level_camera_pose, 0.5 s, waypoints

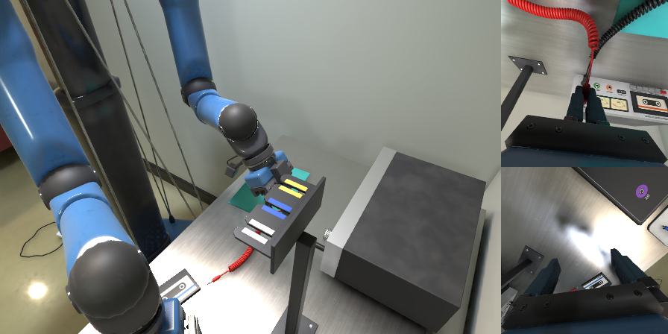R -139 521 158, 5 100 -3, -98 4 -20, 94. L 77 531 451, 50 80 -35, 58 0 82, 11. Camera 653, -1 67 74, 100 2 0
R465630290505600497402504480094 L519633363550580465558500582011

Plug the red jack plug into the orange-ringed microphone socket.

L529645373525595483557500582000
